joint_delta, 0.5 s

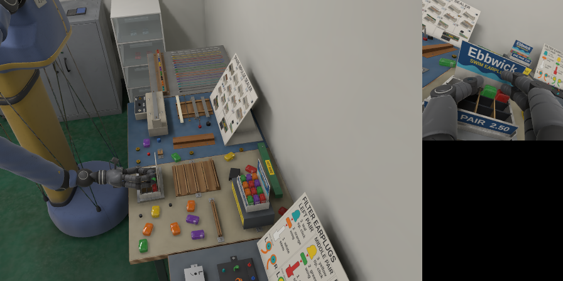R joints 17 71 -91 97 64 -3 135, 592 -539 74, 98 15 -15, 20 -92 33, 35, tips 0 -30 177, 15 26 178, -15 29 179. Torso joints 920. Base. Camera 889 -1562 1188, -2 74 -67, 100 0 -3

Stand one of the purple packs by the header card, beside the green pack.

R500513498514501511469501t500500500i500502500m500500500 B500500500
